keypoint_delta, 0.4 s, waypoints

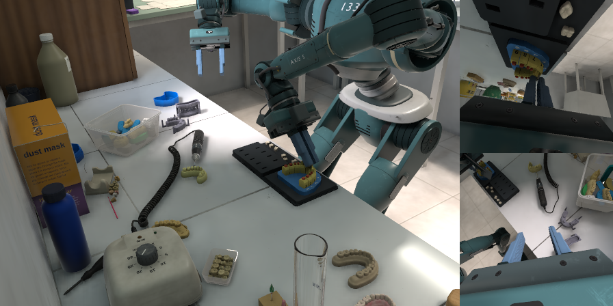R -76 373 1133, -1 77 -63, -100 0 1, 50. L 144 459 763, 34 73 -59, 87 0 50, 5. Base. Camera 515, -3 49 87, 100 6 0

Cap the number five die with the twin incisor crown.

R500500500 L500505500496500497505500503
